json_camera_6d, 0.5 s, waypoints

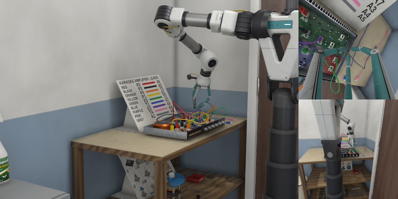R 266 34 2482, -17 83 52, 55 -36 75, 23, tips 0 -18 199, 15 9 199, -15 9 200. Base. Camera 1345, 0 -99 -15
{"arm": {"position": [0.266, 0.034, 2.482], "rotation": [-0.818, -0.418, 0.395, 0.549, -0.361, 0.754], "gripper": 0.023, "thumb": [0.000, -0.018, 0.199], "index": [0.015, 0.009, 0.199], "middle": [-0.015, 0.009, 0.200]}, "base": [0.000, 0.000, 0.000]}

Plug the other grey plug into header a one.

{"arm": {"position": [0.253, -0.036, 2.536], "rotation": [-0.447, -0.569, 0.690, 0.872, -0.104, 0.479], "gripper": 0.021, "thumb": [0.000, -0.017, 0.200], "index": [0.015, 0.009, 0.199], "middle": [-0.015, 0.009, 0.200]}, "base": [0.000, 0.000, 0.000]}
